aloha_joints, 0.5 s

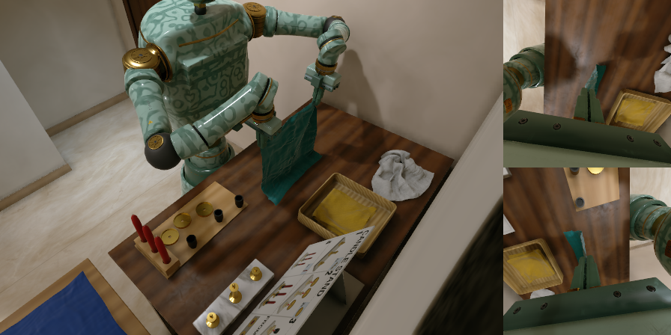R joints 83 32 -67 112 136 -129 35, 418 -100 249, -9 11 -99, -100 1 9, 2. L joints 86 47 -70 116 139 -129 26, 417 194 251, -8 -5 -100, 100 1 -8, 2. Torso joints 313. Base. Camera 897 -651 897, -48 50 -72, 74 67 -2
[1.495, 0.824, -1.216, 2.031, 2.430, -2.248, 0.450, 0.02, 1.443, 0.557, -1.174, 1.955, 2.371, -2.256, 0.615, 0.02, 0.313, 0.000, 0.000, 0.000]

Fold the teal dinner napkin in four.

[1.364, 0.868, -1.245, 2.139, 2.357, -2.172, 0.455, 0.02, 1.303, 0.584, -1.195, 2.054, 2.318, -2.209, 0.649, 0.00, 0.313, 0.000, 0.000, 0.000]
